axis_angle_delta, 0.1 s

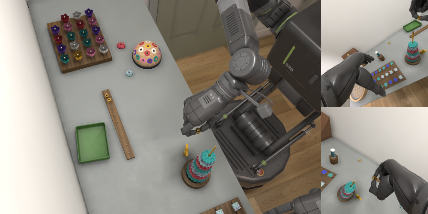R 592 5 274, 6 13 -99, 98 -20 4, 4, tips 17 33 106, 18 60 108, 7 43 69, -10 41 61, -22 40 56. L 534 277 293, -2 -8 -100, -98 20 0, 96, tips 15 12 123, 21 -106 124, 4 -106 125, -13 -107 122, -28 -104 102. Camera 901 168 978, -34 -34 -88, -82 56 9

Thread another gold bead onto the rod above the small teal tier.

right position: -1.4 4.4 0.5; rotation: 0.85 0.33 0.41 0.1; gripper: 0.1; thumb: 0.0 0.1 -0.1; index: 0.1 -0.3 -0.2; middle: 0.0 0.0 -0.1; ring: 0.0 0.0 0.0; little: 0.0 0.0 0.0
left position: 0.0 0.0 0.0
